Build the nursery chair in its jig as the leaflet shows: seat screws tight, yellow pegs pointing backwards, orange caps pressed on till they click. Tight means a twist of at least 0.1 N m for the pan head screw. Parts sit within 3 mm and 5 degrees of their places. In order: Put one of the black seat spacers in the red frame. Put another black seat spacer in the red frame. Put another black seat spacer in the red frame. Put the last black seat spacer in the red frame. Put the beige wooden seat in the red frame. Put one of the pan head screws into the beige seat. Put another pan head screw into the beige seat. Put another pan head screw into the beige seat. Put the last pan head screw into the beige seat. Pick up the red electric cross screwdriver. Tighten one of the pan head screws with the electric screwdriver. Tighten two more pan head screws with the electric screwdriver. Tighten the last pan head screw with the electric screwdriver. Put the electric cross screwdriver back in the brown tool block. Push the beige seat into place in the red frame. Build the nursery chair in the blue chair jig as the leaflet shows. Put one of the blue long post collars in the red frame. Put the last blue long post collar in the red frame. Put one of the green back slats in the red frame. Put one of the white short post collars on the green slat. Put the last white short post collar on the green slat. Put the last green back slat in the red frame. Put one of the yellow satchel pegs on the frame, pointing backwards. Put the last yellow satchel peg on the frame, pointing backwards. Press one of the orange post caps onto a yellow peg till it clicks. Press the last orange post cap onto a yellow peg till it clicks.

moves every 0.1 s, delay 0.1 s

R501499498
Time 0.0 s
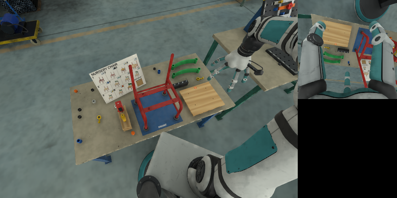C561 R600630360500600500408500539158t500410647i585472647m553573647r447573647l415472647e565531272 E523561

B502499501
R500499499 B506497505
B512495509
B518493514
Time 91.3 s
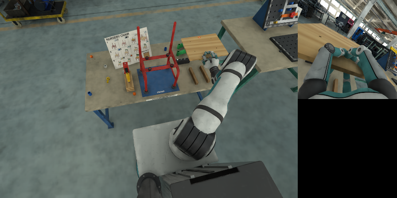C562 R616680452487492599592535515012t500485642i504495635m509505639r488511642l483500642e591599345 E488562

hold
B499502500
B495507500
B488514500
B481522500
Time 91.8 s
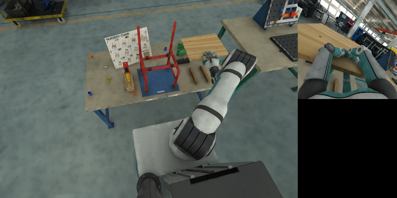C562 R615681451487492599592535515012t500485642i504495635m509505639r488511642l483500642e590599345 E488562

B475529499
B470535499
B466540499
B462544499
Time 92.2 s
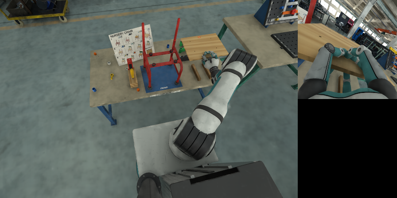C562 R615680451487492599592535515012t500485642i504495635m509505639r488511642l483500642e591598345 E488562

B460547499
B460548500
B461547500
B462545499
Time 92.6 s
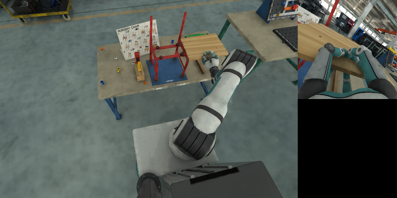C562 R616680452487492599592535515012t500485642i504495635m509505639r488511642l483500642e591599346 E488562

B464542499
B468537499
B473532500
B479525500
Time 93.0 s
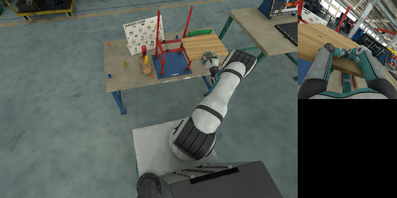C562 R616680452487492599592535515012t500485642i504495635m509505639r488511642l483500642e592599346 E488562

B485518500
B492510500
hold
hold
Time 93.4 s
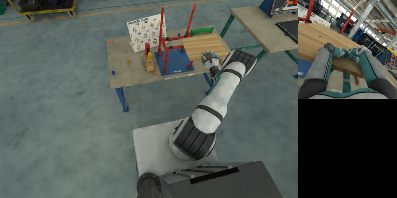C562 R616680452487492599592535515012t500485642i504495635m509505639r488511642l483500642e592599346 E488562

hold
hold
hold
hold
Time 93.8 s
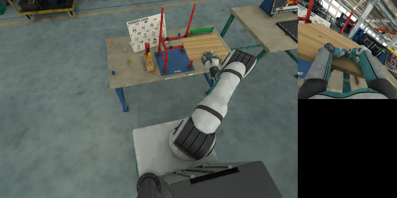C562 R616680452487492599592535515012t500485642i504495635m509505639r488511642l483500642e591599345 E488562

hold
R493496503
R484494507502500501500
R473492514
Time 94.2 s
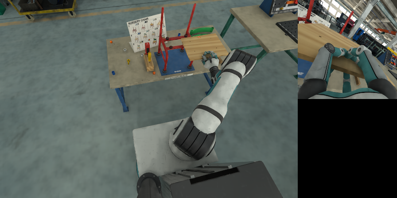C562 R615680452487492599592535515012t500485642i504495635m509505639r488511642l483500642e590599346 E488562

R465492519501499502500
R459494523
R457498524501499502500
R456503524
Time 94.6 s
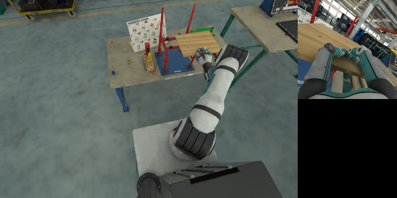C562 R601678460486492599591537516012t500485642i504495635m509505639r488511642l483500642e582597351 E488562

R456507523501498501500
R459510521502497501500
R463510518
R472508514503498500500
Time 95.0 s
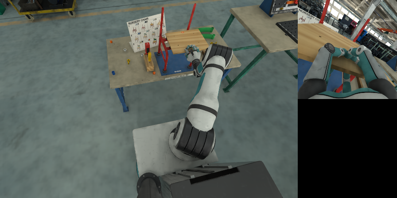C562 R583681471484492598590539518012t500485642i504495635m509505639r488511642l483500642e572601357 E488562

R482503510
R492501504
hold
hold
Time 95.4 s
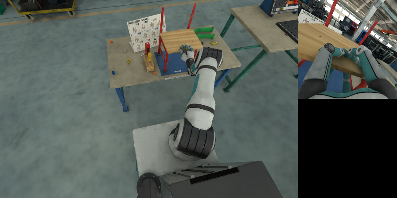C562 R574685476482491598590539520012t500485642i504495635m509505639r488511642l483500642e567606359 E488562

hold
R500497499
hold
hold
R500497499
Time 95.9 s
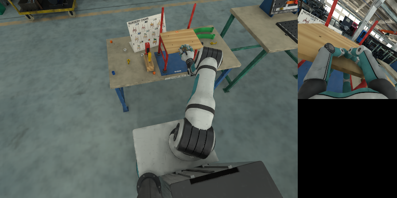C562 R574685476482491598590539520012t500485642i504495635m509505639r488511642l483500642e567606359 E488562

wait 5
R499501502502500501500
R498504505
R497507506
R498506506
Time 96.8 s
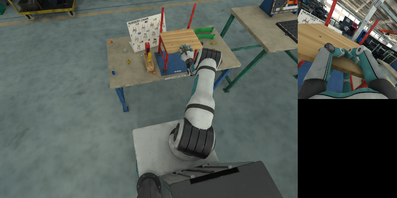C562 R574686477482491598590539520012t500485642i504495635m509505639r488511642l483500642e567609359 E488562

R498506504
R499503502
R499502500
R499502499501500501500
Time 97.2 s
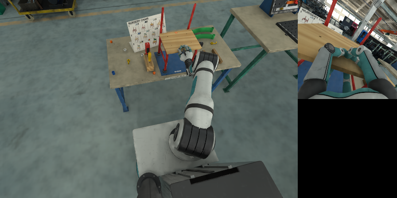C562 R573689480482491598590539520012t500485642i504495635m509505639r488511642l483500642e566613360 E488562

R499501499500500500500
R500500499498500500500
hold
hold
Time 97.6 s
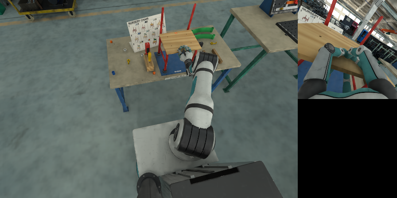C562 R573690480482493598590540519012t500485642i504495635m509505639r488511642l483500642e566613360 E488562

hold
Rt500508495i497505499m490494493r513487489l519499490
Rt500504498i503503503m494498497r509492493l513498494
Rt500501499i506502505m496502499r507495496l509497497
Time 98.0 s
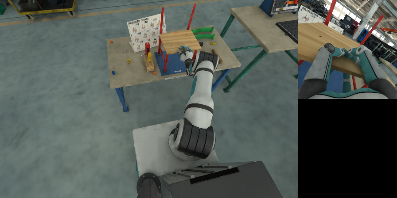C562 R573690480482493598590540519012t500484642i504495635m509505640r488511642l483500642e566613360 E488562

Rt500499500i509501505m497504500r505498497l506496498
Rt500498501i510500506m498505501r503500499l503496499
Rt500497501i509500505m498505501r502501499l502496500
Ri507500504m498505502r502502501l501496501
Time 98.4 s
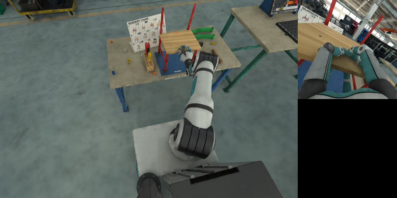C562 R573690480482493598590540519016t500482643i512494640m512508641r489512643l483499642e566613360 E488562

R499499499t500497501i505500502m498506502r501502500l500496501
Rt500498501m498506502r501502501l499496501
R499499499500501500500t500500501i501500501m497504501r501500500l501497500
R499499498
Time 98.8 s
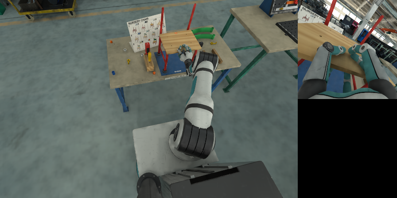C562 R573690480482493598590540519021t500479644i517494643m513510643r489514643l481496644e566613360 E488562

Rm497503501r501500500
hold
Rr501499500
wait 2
R500498499502500500500
hold
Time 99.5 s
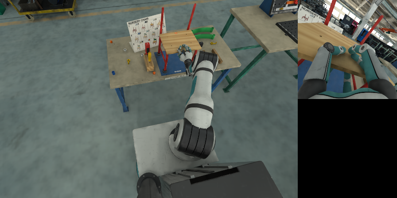C562 R573690480483493598590540519021t500480644i517494644m513511643r489514644l481496644e566613360 E488562

hold
hold
R500499499498500500500i501500500r501500500l502498500
Rt500495501i505499501m501507502r498504501l497497501
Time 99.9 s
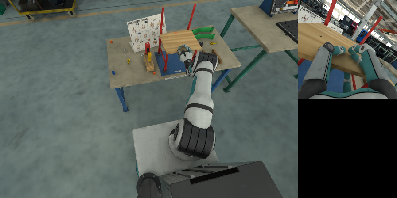C562 R573690480483492598590539519021t500480644i517494644m513511644r489514644l481496644e566614360 E488562

Rt500489502i512496503m505513503r494510502l490495502
Rt500487502i514496503m507515503r492512502l487494502
Rm506514502
Rm504511501
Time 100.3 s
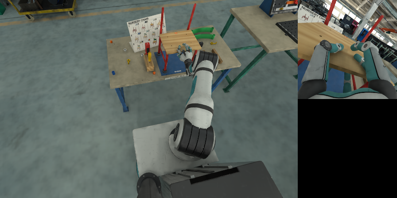C562 R573690480483493598590539518044t500469646i528491646m518523646r483524646l472491646e566612360 E488562

Rm503508500
Ri501499500r499501500
R500499496m500503500
R502499488499500500500m499501500
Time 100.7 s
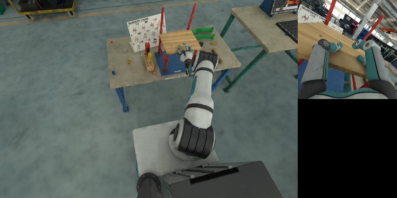C562 R573690480483493598590539518055t500466647i532490647m522531647r480527647l468490647e566613360 E488562

R505499477m498500500
R508499466m498499500
R509499462m497498500
R507498468m497497500
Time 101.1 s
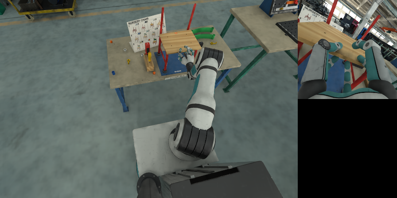C562 R576691469483495598590540518055t500466647i532489647m522531647r480527647l468490647e569607359 E488562

R506495478499499501500m498498500l501500500
R507488486497498501500m499497500
R511481489493496502500t500502500i498501500m499497500r501499500l502500500
R514475487488493503500t500503499i495502499m498496499r503497499l503501499
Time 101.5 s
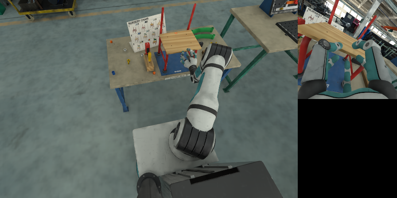C562 R579688460481498598589541518052t500466647i532489647m520528647r480527647l468490647e572599356 E488562

R517472484485491503500t500501500i499501500m500499500r501500500l501500500
R518474482484491502500t500501500i498501500m499499500r501499500l501500500
R518478480483492500500t500504499i495502498m497495498r503496498l505502498
R518480477482494498500t500502500i499500500m499499500r501499500l501500500
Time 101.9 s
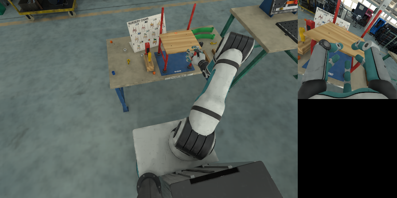C562 R586678453470518594585549518048t500468646i529491647m519526647r482526646l470490646e578582348 E488562

R518480474482495497500t500502499i496501499m498497499r502497499l503501499
R519480472482496495500t500499501i501499501m501501501r498502501l498499501
R519480470482497494500r499501501
R519478468483499492500t500502499i497501499m498497499r501498499l503501499
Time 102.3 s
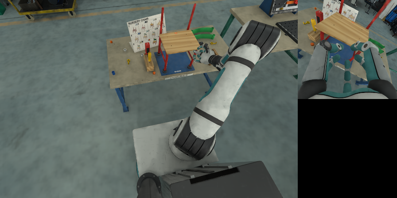C562 R594670442466543583587548511043t500470646i527491646m517524646r483524646l472491646e580566337 E488562

R518478470486500492500t500501500i500500501m500500501r499501500l499500500
R513481476489500494500t500500501i501500500m500501500r500500501
R508487485493500496500t500502500i497501499m498498499r502498500l502501500
R503493493t500500501i501500500m499500500r499501501l499500501
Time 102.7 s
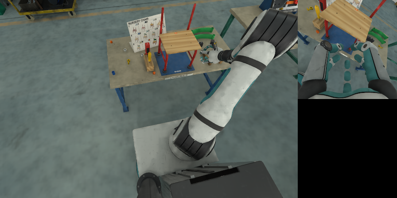C562 R601663431471561573591540503044t500470647i527491647m517524646r482525646l471491646e577553327 E488562

R500498498499499499500t500501500r501499500l502500501
Rm501501501
Ri501500500r501499500l501500500
hold
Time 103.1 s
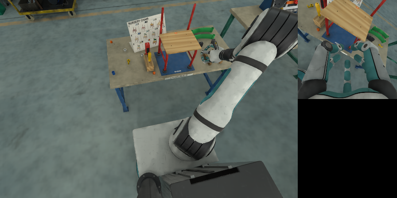C562 R601662430471563572592539503041t500472647i527491646m517523647r483523646l473491646e576552326 E488562

hold
R499499498
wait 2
R499499499
B502499500
B506497500
B511495500
B516493500
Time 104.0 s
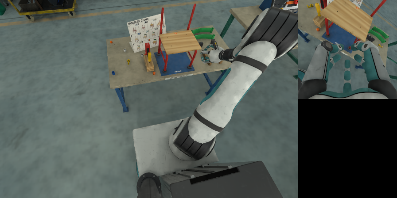C562 R601662430471563572592539503041t500472647i527491646m517523647r484523646l473491646e576551326 E488562

B522491500
B527488501
B531486501
B534484501
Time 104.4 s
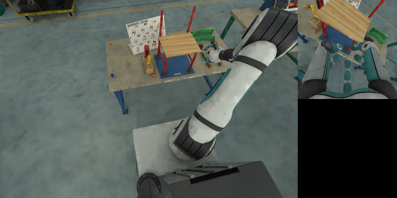C562 R601662430471563572592539503041t500472647i527491646m517523647r484523646l473491646e576551326 E488562

B538483500
B542481500
B546480501
B548479501
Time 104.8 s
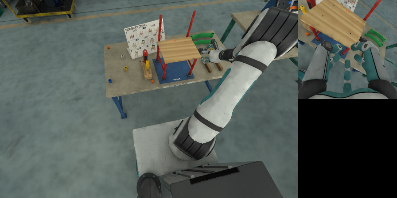C562 R601662430471563572592539503041t500472647i527491646m517523647r484523646l473491646e576551326 E488562

B550478501
B553476501
B554476501
B555476501
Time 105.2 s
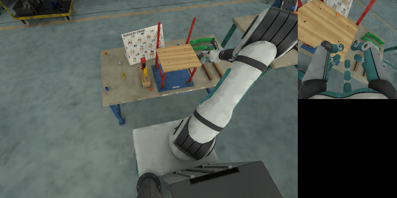C562 R601662430471563572592539503041t500472647i527491646m517523647r484523646l473491646e576551326 E488562

B555475501
B555475501
B555476501
B554476501
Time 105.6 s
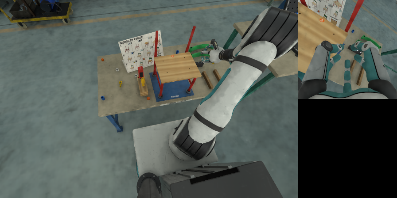C562 R601663430471563572592539503041t500472647i527491646m517523647r484523646l473491646e576552326 E488562

B553476500
B551477500
B548479501
B545480501
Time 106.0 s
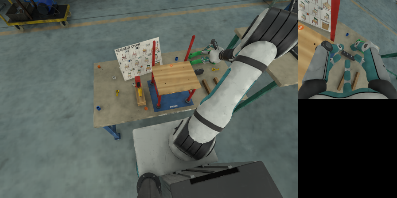C562 R601663429471563572592539503041t500472647i527491646m517523647r484523646l473491646e576551325 E488562

B542481501
B539483501
B535485500
B530486500
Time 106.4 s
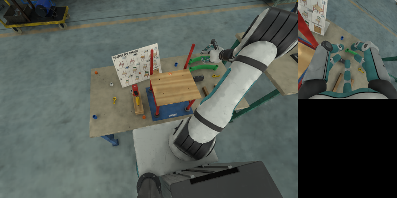C562 R601663429471563572592539503041t500472647i527491646m517523647r484523646l473491646e576551325 E488562

B526488501
B521491501
B516493500
B511495500
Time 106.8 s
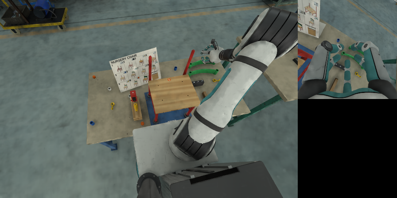C562 R601663429471563572592539503041t500472647i527491646m517523647r484523646l473491646e576551325 E488562

B507497500
hold
hold
hold
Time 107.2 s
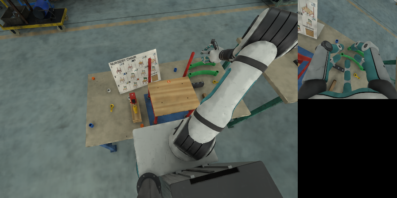C562 R601663429471563572592539503041t500472647i527491646m517523647r484523646l473491646e576551325 E488562

R498506498498499499500
R495515498494498499500t500501500i499500500m499499500r500499500l501501500
R493526497490497498500
R491534494488496497500t500502500r501499500
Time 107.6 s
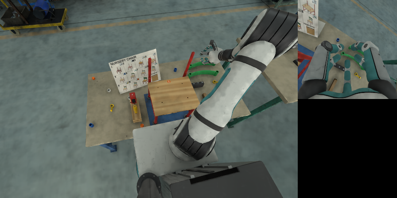C562 R600666429470566569592539503041t500472647i527491646m517523647r484523646l473491646e576553327 E488562

R491539493486495496500t500503499i498501499m498497499r502498499l503501499
R491541493485494495500t500505498i495502498m497495498r503495498l505501498
R492541492485494493500t500501500i499501500m499499500r501499500l501500500
R492540492485493493500t500502499i498501499m498498499r502498499l502501499
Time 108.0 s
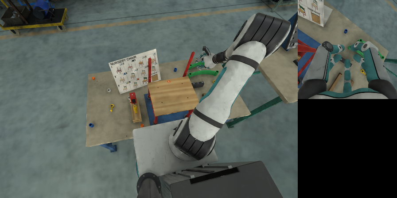C562 R597683426470580552594534502035t500475646i525492645m515520646r485521646l476492646e577560334 E488562

R493539491486493493500t500499501i502499501m501501501r499501501l498500501
R493539491486493492500r499501501
R493537492486493491500t500502499i498500499m498497499r501498499l503501499
R493535492487493491500t500501501i501500501m500500501r500500501l500499501
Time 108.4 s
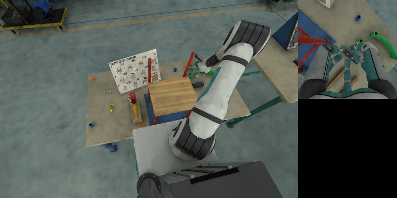C562 R594701422475592530597524506033t500475646i524492646m514520646r485520646l476493646e576569342 E488562

R494533492488493491500i497501501m499499501r501499501l502500501
R495533493488493490500t500501500i499500500m499498500r501498500l502500500
R498533497490493488500t500501500i500500501m500499500r500499500l500500501
R502532501492494488500i500499500l500501500
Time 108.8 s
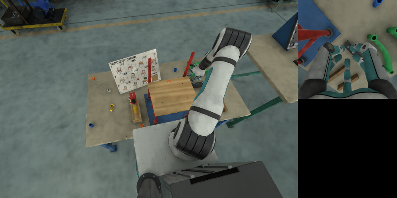C562 R592717419486598510598513513031t500477647i523493646m514519647r486519647l478492646e573580350 E488562

R505525503494496491500i499500500m500501500r500500501
R506517503497498494500i498501500l501500500
R504508501499499496500i499501500r501500500
hold
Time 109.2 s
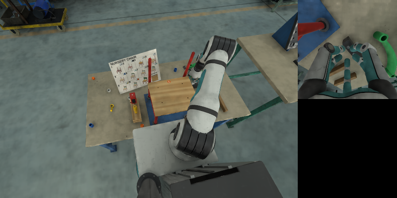C562 R594728420499600500598501519030t500477647i522492646m513518646r486519647l477493647e570591355 E488562

hold
hold
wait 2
R500499500
hold
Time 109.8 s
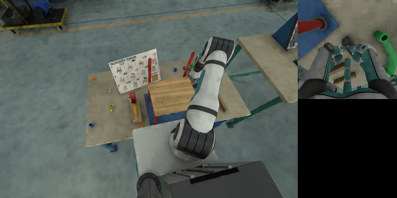C562 R594729420500600500598500519029t500477647i522493646m513519646r487518647l478493647e570591355 E488562

R500499500
hold
hold
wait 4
R500507498t500504500i497501500m498497500r502497500l503501500
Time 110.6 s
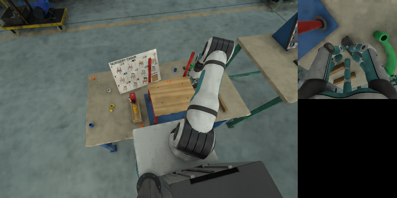C562 R594729420500600500598500519029t500477647i522493646m513519646r487518647l478493647e570592356 E488562

R500516498t500502499i498501499m499498499r501498499l503501499
R500521498500500501500t500506498i493502497m496494497r504493497l508503497
R500520499t500502500i498500500m499498500r501498500l502501500
R500516499t500502501i497501501m498498501r501498501l502501501
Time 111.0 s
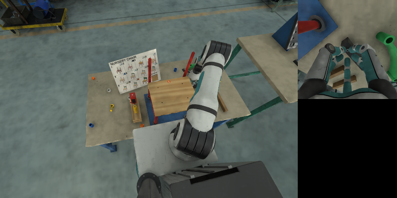C562 R594736420499600499598501519021t500482646i518494645m511515645r489514645l483494645e570596357 E488562

R500511499t500499501i501500502m501501502r499502502l498500502
R499507499t500503498i497501498m498497498r503497498l504502498
R499504499t500501500i499500500m500499500r501499500l501500500
Rt500502500i497501499m498498499r502498499l503501499
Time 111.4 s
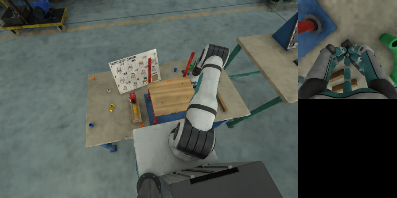C562 R594741420499600500598501519018t500483646i516495645m510514646r490514646l484495646e571601357 E488562

R500500499t500504498i494502497m496495497r503495497l506502497
Rt500500501i501500501m500500501r500500501l500500501
Rt500503501i499500501m499499501r501498501l502500501
Ri500500502m500500502l501500502
